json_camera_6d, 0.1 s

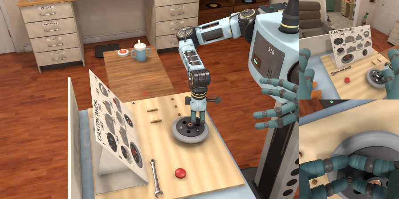R 203 90 1303, 4 78 62, -8 62 -78, 0, tips 19 -7 108, 19 7 108, -19 10 108, -19 -9 108. L 289 8 775, -87 1 49, 36 -67 65, 112, tips 19 66 131, 19 -66 131, -19 -66 131, -19 66 131. Base. Camera 942, -4 -79 -62
{"right": {"position": [0.203, 0.090, 1.303], "rotation": [0.996, 0.014, -0.085, -0.075, 0.620, -0.781], "gripper": 0.000, "thumb": [0.019, -0.007, 0.108], "index": [0.019, 0.007, 0.108], "middle": [-0.019, 0.010, 0.108], "ring": [-0.019, -0.009, 0.108]}, "left": {"position": [0.289, 0.008, 0.775], "rotation": [-0.338, -0.743, -0.578, 0.360, -0.669, 0.650], "gripper": 0.112, "thumb": [0.019, 0.066, 0.131], "index": [0.019, -0.066, 0.131], "middle": [-0.019, -0.066, 0.131], "ring": [-0.019, 0.066, 0.131]}, "base": [0.000, 0.000, 0.000]}

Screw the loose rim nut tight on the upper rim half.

{"right": {"position": [0.199, 0.097, 1.296], "rotation": [0.810, 0.329, -0.486, -0.584, 0.527, -0.617], "gripper": 0.001, "thumb": [0.019, -0.006, 0.108], "index": [0.019, 0.005, 0.107], "middle": [-0.019, 0.007, 0.107], "ring": [-0.019, -0.007, 0.107]}, "left": {"position": [0.289, 0.007, 0.775], "rotation": [-0.337, -0.744, -0.577, 0.360, -0.668, 0.651], "gripper": 0.112, "thumb": [0.019, 0.066, 0.131], "index": [0.019, -0.066, 0.131], "middle": [-0.019, -0.066, 0.131], "ring": [-0.019, 0.066, 0.131]}, "base": [0.000, 0.000, 0.000]}
